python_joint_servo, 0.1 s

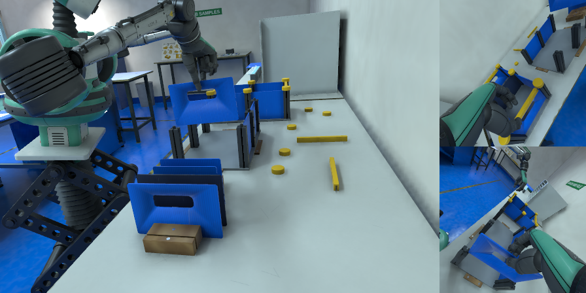R joints 103 76 -74 126 113 -65 -20, 409 -154 1051, 8 5 -100, 34 94 7, 0, tips 15 41 125, 24 54 125, 6 54 126, -10 43 56, -22 41 51. L joints 137 83 -120 88 119 -70 -44, 501 431 1008, 0 -1 -100, -70 71 0, 26, tips 15 -26 124, 23 -67 126, 6 -67 125, -10 -40 66, -21 -39 59. Torso joints 216. Base. Camera 344 -993 1184, 11 93 -35, 98 -16 -10
right.servo_j([1.801, 1.321, -1.300, 2.195, 1.967, -1.134, -0.346])
right.gripper.move(0.000)
right.move_thumb(0.015, 0.041, 0.125)
right.move_index(0.024, 0.054, 0.125)
right.move_middle(0.006, 0.054, 0.126)
right.move_ring(-0.010, 0.043, 0.056)
right.move_little(-0.022, 0.041, 0.051)
left.servo_j([2.385, 1.453, -2.089, 1.530, 2.083, -1.228, -0.774])
left.gripper.move(0.026)
left.move_thumb(0.015, -0.026, 0.124)
left.move_index(0.023, -0.067, 0.126)
left.move_middle(0.006, -0.067, 0.125)
left.move_ring(-0.010, -0.040, 0.066)
left.move_little(-0.021, -0.039, 0.059)
torso.move(0.216)
base.move(0.000, 0.000, 0.000)

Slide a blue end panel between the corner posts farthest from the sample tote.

right.servo_j([1.792, 1.324, -1.304, 2.198, 1.961, -1.125, -0.353])
right.move_thumb(0.016, 0.051, 0.122)
right.move_index(0.023, 0.049, 0.124)
right.move_middle(0.006, 0.048, 0.123)
right.move_ring(-0.010, 0.043, 0.055)
right.move_little(-0.021, 0.041, 0.051)
left.servo_j([2.385, 1.452, -2.089, 1.529, 2.084, -1.227, -0.775])
left.move_thumb(0.015, -0.027, 0.124)
left.move_ring(-0.010, -0.040, 0.067)
left.move_little(-0.021, -0.038, 0.060)
